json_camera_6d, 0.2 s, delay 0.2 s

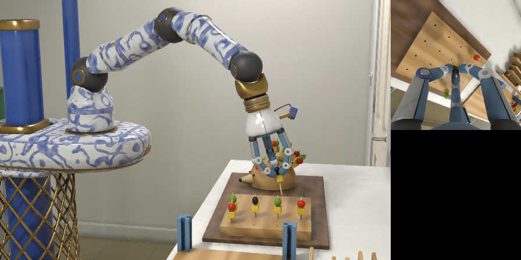R 190 95 1374, 29 95 8, -5 9 -99, 10, tips 0 -15 146, 11 7 146, -10 6 146. Base. Camera 503, -1 -98 -20
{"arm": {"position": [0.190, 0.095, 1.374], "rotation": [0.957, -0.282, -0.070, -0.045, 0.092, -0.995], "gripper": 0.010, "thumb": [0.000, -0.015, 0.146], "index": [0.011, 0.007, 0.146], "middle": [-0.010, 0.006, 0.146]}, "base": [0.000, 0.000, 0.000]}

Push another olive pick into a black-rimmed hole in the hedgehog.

{"arm": {"position": [0.157, 0.052, 1.432], "rotation": [0.979, -0.201, -0.036, -0.022, 0.074, -0.997], "gripper": 0.000, "thumb": [0.000, -0.010, 0.144], "index": [0.008, 0.004, 0.144], "middle": [-0.006, 0.003, 0.144]}, "base": [0.000, 0.000, 0.000]}
